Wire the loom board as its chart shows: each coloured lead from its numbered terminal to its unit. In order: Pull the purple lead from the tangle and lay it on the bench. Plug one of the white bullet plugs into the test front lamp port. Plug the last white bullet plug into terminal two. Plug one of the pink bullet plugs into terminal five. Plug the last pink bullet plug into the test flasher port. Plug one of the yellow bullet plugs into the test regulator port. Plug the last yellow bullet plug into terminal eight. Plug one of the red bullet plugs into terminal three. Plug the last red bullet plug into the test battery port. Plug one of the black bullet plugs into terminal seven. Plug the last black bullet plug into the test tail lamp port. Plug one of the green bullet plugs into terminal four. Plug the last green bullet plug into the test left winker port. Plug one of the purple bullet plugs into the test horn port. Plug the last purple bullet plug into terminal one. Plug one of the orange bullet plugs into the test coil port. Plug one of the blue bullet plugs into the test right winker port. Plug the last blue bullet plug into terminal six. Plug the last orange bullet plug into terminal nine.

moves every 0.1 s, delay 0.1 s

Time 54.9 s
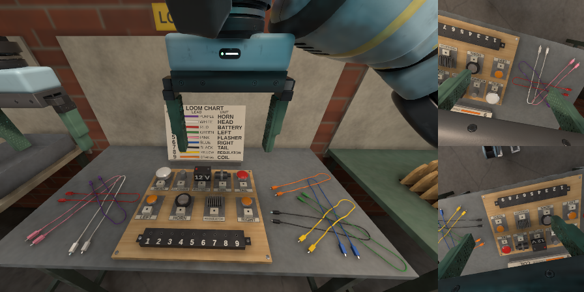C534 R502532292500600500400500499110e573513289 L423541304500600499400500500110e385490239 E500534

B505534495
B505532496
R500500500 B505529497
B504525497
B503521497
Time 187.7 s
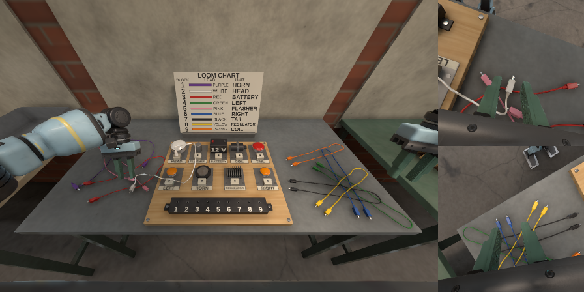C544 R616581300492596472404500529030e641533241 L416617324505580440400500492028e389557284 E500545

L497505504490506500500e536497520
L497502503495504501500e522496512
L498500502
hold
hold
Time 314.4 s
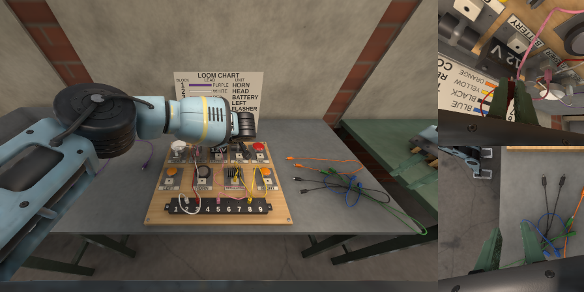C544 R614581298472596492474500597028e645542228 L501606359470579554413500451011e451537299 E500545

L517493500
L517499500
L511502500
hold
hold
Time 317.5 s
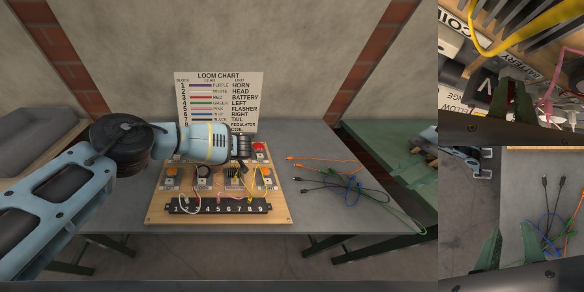C544 R614581298472596492474500597028e645542228 L501625359469577556413500451011e454550299 E500545

hold
hold
hold
L499501501500500500510
hold
hold
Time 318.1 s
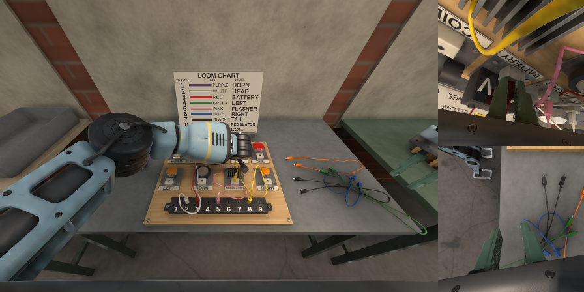C544 R614581298472596492474500597028e645542228 L500625359469578555413500451016e454550299 E500545

hold
R499501501 L500499500
R497506506499502503500 L503491496
R494512511498505506500 L505481491
R489521519498508511500 L503470487498499499500e492475501
R484530528498511515500 L497461485496497498507e488470502
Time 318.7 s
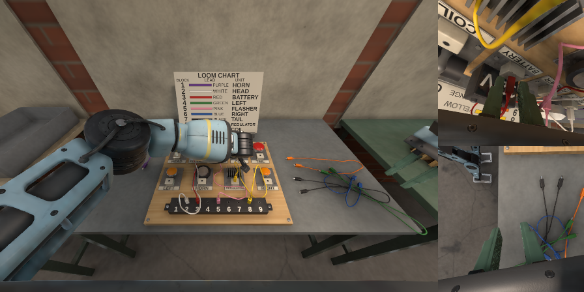C544 R613584300467594492477500597028e645542229 L501621357469578555413500451021e453548299 E500545

R480538536498514519500 L482456484494493496500e472468502
R477542541498516521500 L468459481491491494500e457470501
R478544541500516522500 L454469479490490493500e445474498
R480545538501515520500 L446480475489490492500
R485544530502513516500 L442486474489490492500
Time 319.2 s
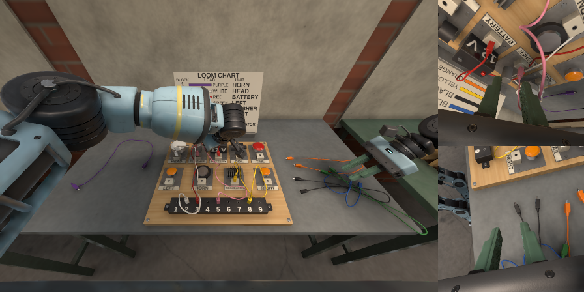C544 R602603319436577501502501600028e642544243 L489601347470586542419501441028e435532299 E500545

R489541522503510512500 L442489473490490492500
R494534514502507509500e493523512 L441489472491490492500e435494479
R497525508502504505500e495520506 L441490473491490492500e438495474
R498513503501502502500e498511501 L442490473491490491500e439498469
L442489473491489491500e440503463
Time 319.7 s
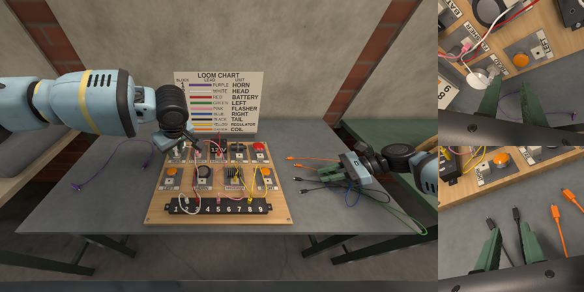C544 R597623330422562513517500598028e637555253 L459595334479595522431501428028e401528290 E500545

L441489473491490491500e443505458
L442490474492490490500e449506455
L443490474492490490500e453509451
L444489474493490490500e459512450
L442489473493490490500e464513447
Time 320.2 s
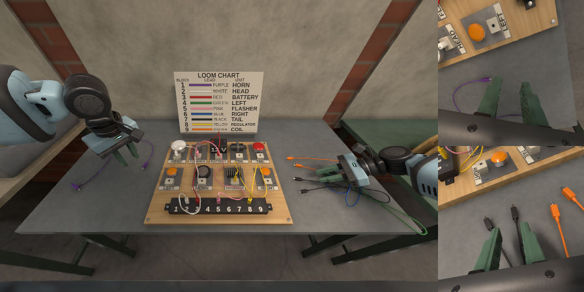C544 R597624330422561514518500598028e637556253 L428589320494600505445501416028e372531268 E500545

L443489474494490490500e470514448
L444489475494490489500e476515450
L446491475494490489500e482515454
L451492478495490489500
L459494482496491490500
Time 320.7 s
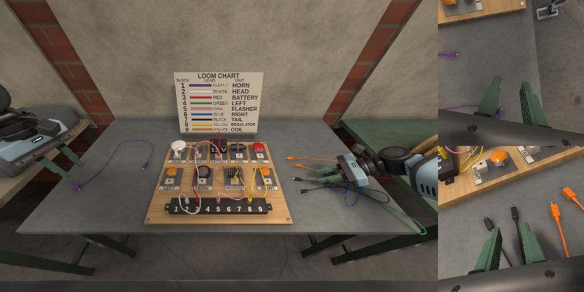C544 R597624330422561514518500598028e637556253 L398583306515599494462500408028e356539240 E500545

L470497487497493492500
L481499491498495495500
L491500496
hold
L500500500500500500500
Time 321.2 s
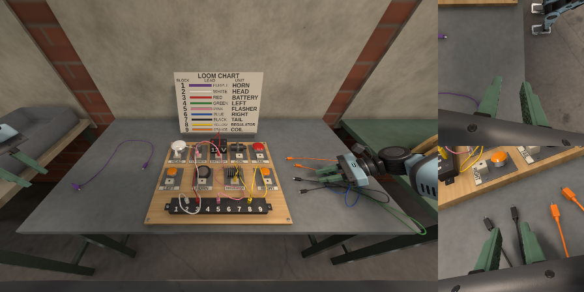C544 R597624330422561514518500598028e637556253 L384582300528596492472500404028e354543229 E500545

hold
R499501500500500500491
R490504503500500501500
R480507506500500502500e496511505
R471511508501500502500e495517505
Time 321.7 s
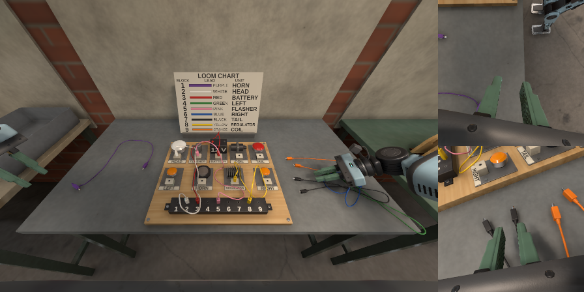C544 R594625331422561514518500598019e636557254 L384582300528596492473500404028e354543229 E500545

R469514509501501502500e493519506
R476516507e492519507
R488517503e494517503
R496514501
R499508501 L500500500
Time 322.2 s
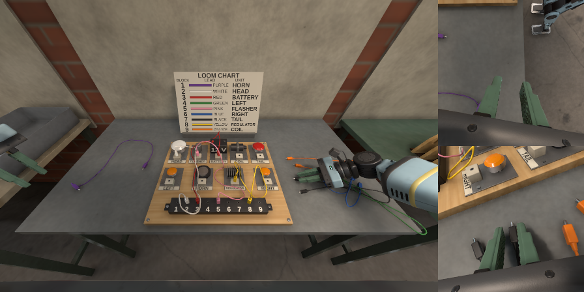C544 R583633334420559515519500598019e633566256 L384581300528596492472500404028e354543229 E500545

hold
hold
hold
R500500500500500500481
hold
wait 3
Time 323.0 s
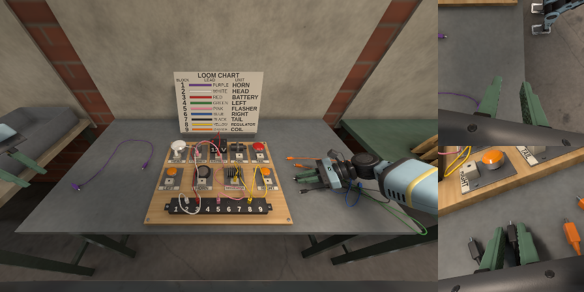C544 R582634334420559515519500598019e632567257 L384581300528596492472500404028e354543229 E500545

hold
hold
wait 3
R501491499500498499500
R502479498499496496500
R504463497499493493500
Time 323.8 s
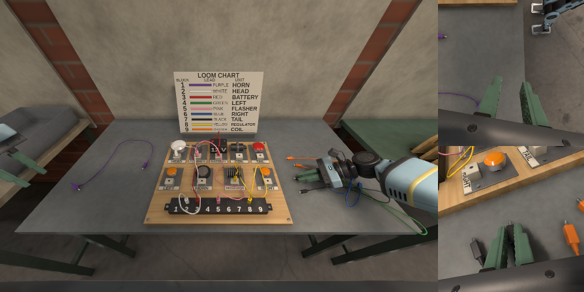C544 R583631334421560514517500599011e633566257 L384581300528596492472500404028e354543229 E500545

R504450496499490490500
R506441496499487487500
R507438497499486485500
R509440499500485481500
R510444501501484478500e491469518
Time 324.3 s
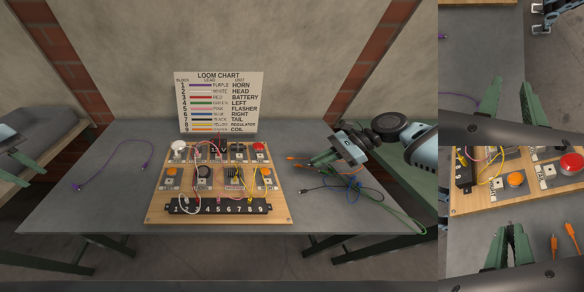C544 R586603332435576498496499600011e635553257 L384581300528596492472500404028e354543229 E500545

R510450504502483476500e488469519
R511457506504484475500e487473518
R511464507506485475500e487475516
R511463509508485476500
R511465509509485476500
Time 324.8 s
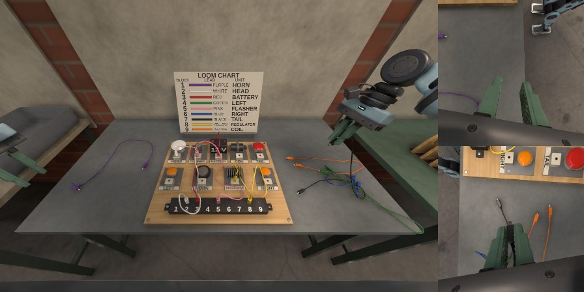C544 R592579334476597493468499595011e630538265 L384581300528596492472500404028e354543229 E500545

R511464510510485476500
R510463511511486477500
R509463512513486478500
R510462512514485479500e497480496
R510462511515485479500
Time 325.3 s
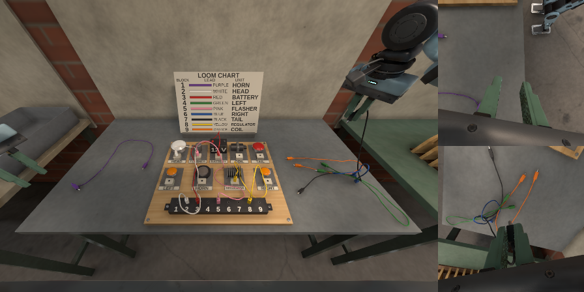C544 R597560340518598513443499582011e625527269 L384581300528596492472500404028e354543229 E500545

R509459511516484481500
R508456510517484482500
R508453508518483484500
R507452506517482486500e511493481
R506448504517480488500e513494477
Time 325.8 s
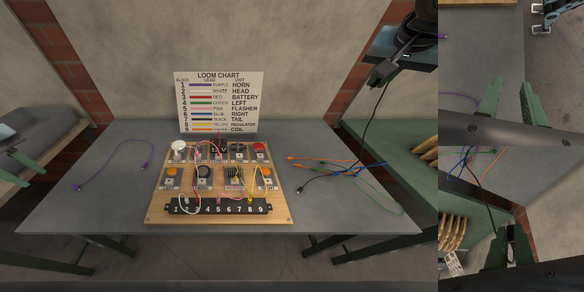C544 R602537345538578550421500561011e627520263 L384581300528596492472500404028e354543229 E500545

R505445502517479490500e514496475
R505443498517478492500
R505439495516477494500
R504438492515476496500
R503435489513475498500
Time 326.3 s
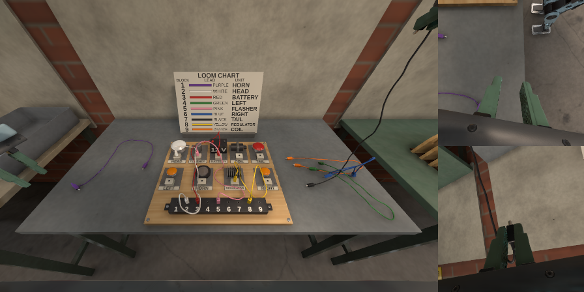C544 R605506345521552583403500525011e634519251 L384581300528596492472500404028e354543229 E500545

R503435485511475499500e503502494
R503434481509474500500e499498500
R502436480507474500500
R502436479506475501500e487480512
R501443480505477501500
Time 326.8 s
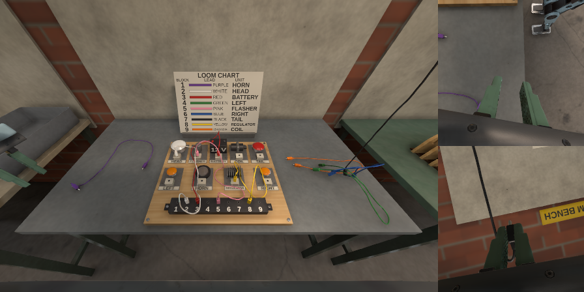C544 R606471335479537590403500477011e634517248 L384581300528596492473500404028e354543229 E500545

R501452482504480501500
R501465486503486501500
R501476491502491501500
R501488496501496500500
hold
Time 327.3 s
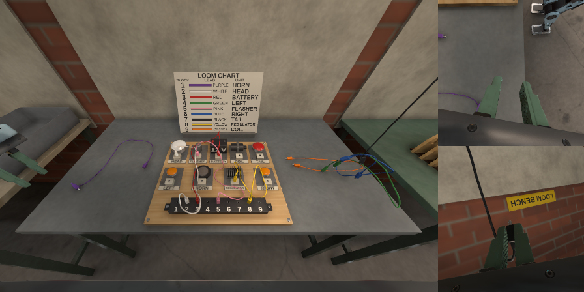C544 R607451328453531583413500451011e626505253 L384581300528596492472500404028e354543229 E500545

hold
hold
hold
hold
hold
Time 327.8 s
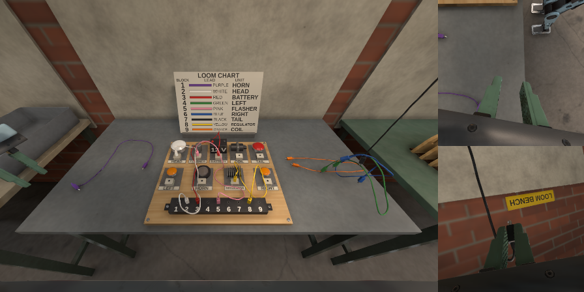C544 R607450327453532583413500451011e625504253 L384581300528596492472500404028e354543229 E500545

hold
hold
hold
hold
hold
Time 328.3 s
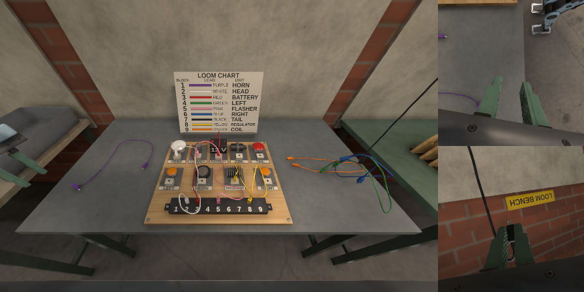C544 R607450327453532583413500451011e625504253 L384581300528596492472500404028e354543229 E500545

hold
hold
hold
hold
hold
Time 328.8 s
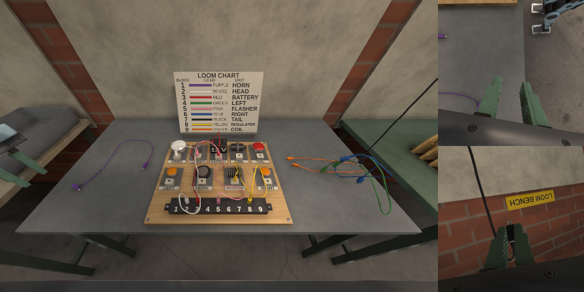C544 R607450327453532583413500451011e625504253 L384581300528596492472500404028e354543229 E500545

hold
hold
R500502510
R500505520
R499506525
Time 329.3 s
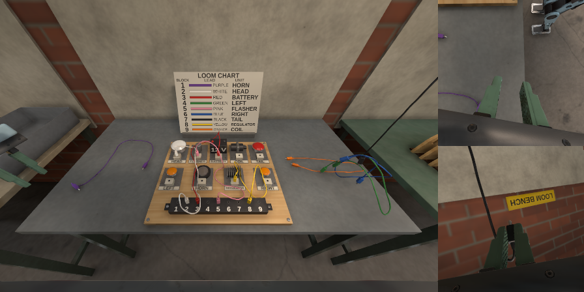C544 R607451330453532583413500451011e624504254 L384581300528596492472500404028e354543229 E500545

R501513521498500499500
R506551504486500492500
R509577489477501487500e521525491
R504517496495500497500e505504496
R495450508514499508500e484480506
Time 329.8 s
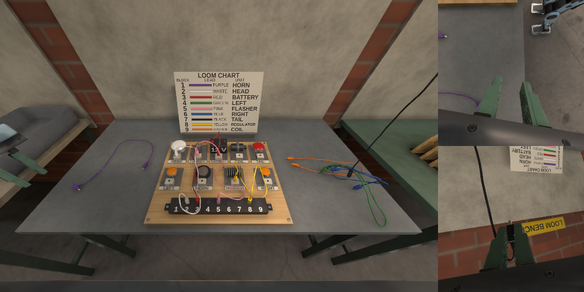C544 R609472334459552575412500452011e627510256 L384581300528596492472500404028e354543229 E500545

R495485501503500502500e495493502
R502548491486501492500e515517493
R505515499497500498500
R499451509515499509500
R496485501503500502500
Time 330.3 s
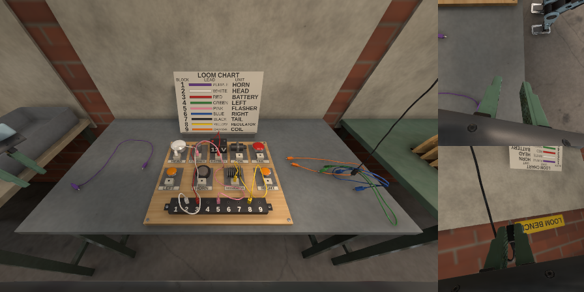C544 R609464335455544578413500450011e626509255 L384581300528596492472500404028e353543229 E500545

R501548490485501491500e515517492
R503514498497501498500
R498444510517499510500
R493440510517499510500
R493473505
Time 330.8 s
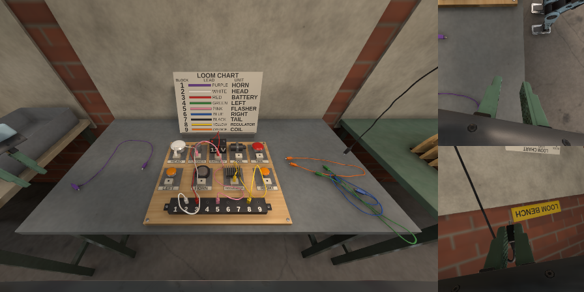C544 R607456337453535581413500450011e623506257 L384581300528596492473500404028e353543229 E500545

R499496502502501501500
hold
hold
hold
hold
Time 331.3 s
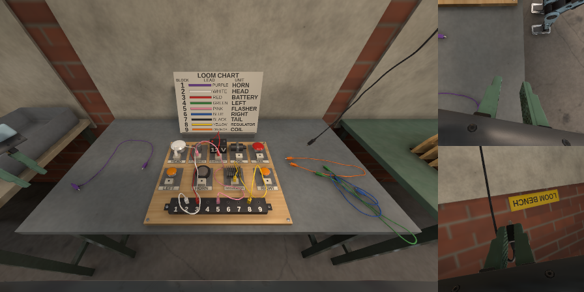C544 R607453337453531583413500451011e622504258 L384581300528596492473500404028e354543229 E500545

hold
hold
R500500500
hold
hold
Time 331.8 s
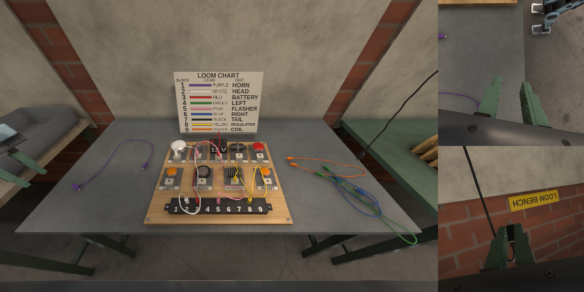C544 R607453338453532583413500451011e622504258 L384581300528596492472500404028e354543229 E500545

hold
hold
hold
hold
hold
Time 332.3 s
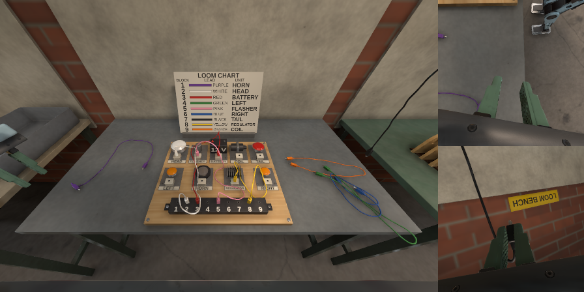C544 R607453338453532583413500451011e622504258 L384581300528596492472500404028e354543229 E500545

hold
hold
hold
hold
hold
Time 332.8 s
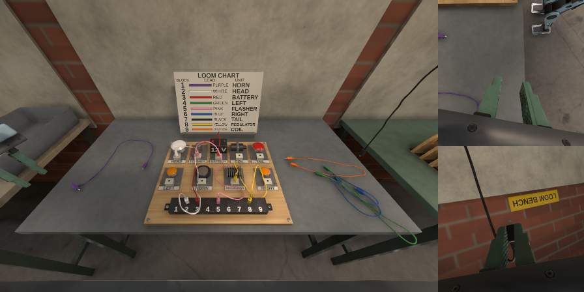C544 R607453338453532583413500451011e622504258 L384581300528596492472500404028e354543229 E500545

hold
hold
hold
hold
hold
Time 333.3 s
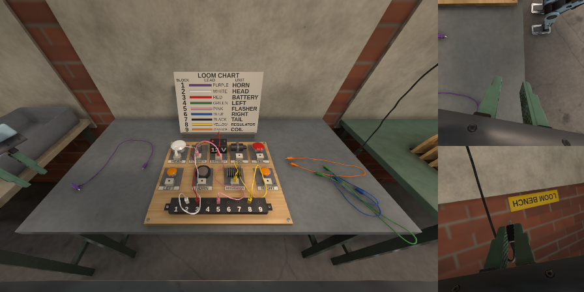C544 R607453338453532583413500451011e622504258 L384581300528596492472500404028e354543229 E500545

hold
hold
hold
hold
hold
